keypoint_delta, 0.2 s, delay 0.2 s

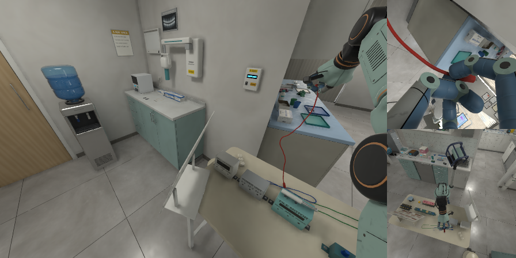R 500 146 527, 27 76 59, 31 -65 70, 14, tips 0 28 100, 8 1 128, -8 1 128. Base. Camera 1521, 0 52 85, 100 0 0

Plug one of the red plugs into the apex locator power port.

R480449470518456546507467522t500500500i489500492m511500493 B500500500
